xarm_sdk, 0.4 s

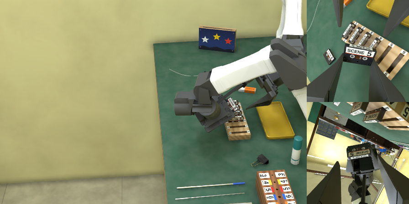R 282 54 111, 91 27 -32, -41 72 -56, 68. L 336 76 96, -26 -68 -69, -42 72 -55, 49. Camera 590 1396 1079, -1 -81 -58, -100 4 -4
right.set_servo_cartesian([282.0, 53.8, 111.4, -120.0, 50.0, -97.0])
right.set_gripper_position(770)
left.set_servo_cartesian([335.9, 76.1, 96.4, -141.2, -28.4, -170.8])
left.set_gripper_position(556)

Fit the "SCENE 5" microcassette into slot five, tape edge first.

right.set_servo_cartesian([306.7, 66.4, 103.6, -120.5, 50.4, -97.5])
right.set_gripper_position(721)
left.set_servo_cartesian([335.9, 76.1, 96.4, -141.1, -28.4, -170.8])
left.set_gripper_position(505)
